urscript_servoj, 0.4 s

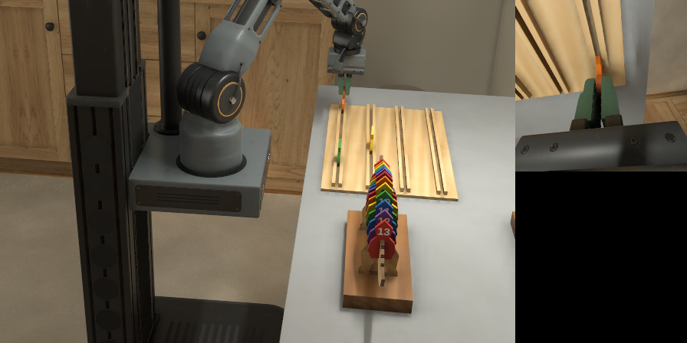R joints -54 36 91 0 52 146, 356 409 73, 0 1 -100, -100 3 0, 6. Torso joints 397. Base. Camera 299 -1675 888, -7 89 -46, 100 9 2
servoj([-0.9430, 0.6309, 1.5933, 0.0042, 0.9108, 2.5434])
rq_move(239)
set_torso([0.397])
set_base([0.000, 0.000, 0.0000])

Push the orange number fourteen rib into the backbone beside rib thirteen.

servoj([-0.9435, 0.6171, 1.5893, 0.0038, 0.9285, 2.5441])
rq_move(254)
